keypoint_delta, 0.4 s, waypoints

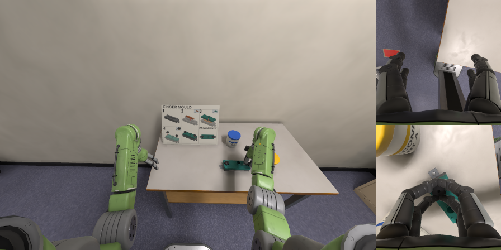R 378 704 427, 0 100 0, -50 0 -87, 0, tips 19 -6 145, 18 4 145, -18 8 145, -18 -5 145. L -244 623 353, 0 100 0, 99 0 14, 126, tips 18 74 147, 18 -74 147, -18 -74 147, -18 74 147. Base. Camera 761, 0 67 74, 100 0 0

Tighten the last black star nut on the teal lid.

R500499500515500487486500514t500522487i500470480m500470480r500532479 L500500500 B500500500
